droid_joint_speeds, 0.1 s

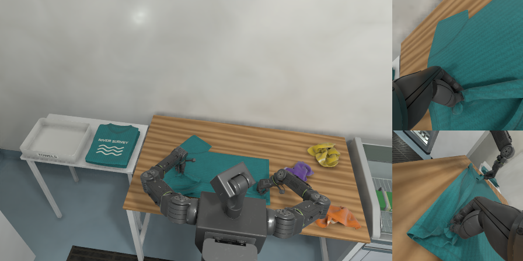R joints 56 48 -82 77 110 -54 -78, 496 -224 30, 1 0 -100, 1 100 0, 0, tips 13 30 104, 19 41 105, 7 41 105, -11 38 102, -24 40 92. L joints 55 40 -70 69 58 -65 40, 573 258 40, -37 -6 -93, -91 -15 38, 0, tips 13 -32 104, 18 -43 106, 3 -41 105, -10 -39 102, -24 -40 92. Torso joints 790. Base. Camera -613 76 1651, 69 6 -72, 13 -99 3

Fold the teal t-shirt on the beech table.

[0.00, 0.00, 0.00, 0.00, 0.00, 0.00, 0.00, 1.00, 0.000, 0.000, 0.000, 0.000, 0.000, 0.000, 0.000, 0.000, 0.000, 0.000, 0.000, 0.000, 0.000, 0.000, 0.000, 0.00, 0.00, 0.00, -0.01, 0.00, 0.00, -0.01, 1.00, 0.000, 0.000, 0.000, 0.000, 0.000, 0.000, 0.000, 0.000, 0.000, 0.000, 0.000, 0.000, 0.000, 0.000, 0.000, 0.000, 0.000, 0.000, 0.00]
